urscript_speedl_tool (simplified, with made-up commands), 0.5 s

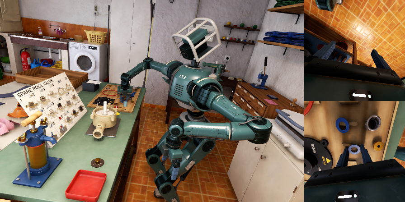R -156 592 1366, -3 98 18, 98 0 17, 35. L 148 584 652, 0 100 0, 27 0 -96, 110. Base. Camera 1437, 5 38 92, 99 -12 0

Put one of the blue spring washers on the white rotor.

right: speedl(in_tool([-0.006, -0.012, -0.138, 0.00, -0.01, -0.24]), a=5)
right: rq_move(180)
left: speedl(in_tool([0.000, 0.000, 0.000, 0.00, 0.00, 0.00]), a=5)
left: rq_move(0)
set_base([0.000, 0.000, 0.000])
